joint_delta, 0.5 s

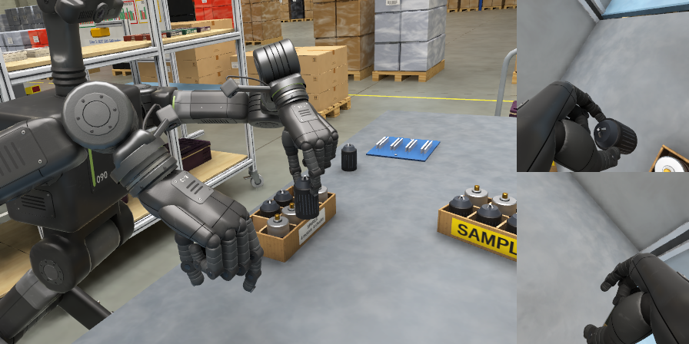R joints 112 73 -84 109 -101 78 -143, 499 -352 161, 0 0 -100, 100 0 0, 32, tips 15 14 124, 15 79 125, 7 43 74, -10 40 66, -21 39 59. L joints 92 12 -60 87 68 -84 21, 534 -61 157, 1 0 -100, -68 73 -1, 21, tips 15 -22 124, 15 -72 125, 7 -44 64, -10 -41 57, -22 -41 52. Torso joints 216. Base. Camera 696 -742 456, -32 88 -36, 95 31 -9

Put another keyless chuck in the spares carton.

R499500500499500499499501t500500500i500500500m500500499r500500500l500500500 L459589529745539447596485t501481495i503520495m500499498r500499499l500499499 B500500500
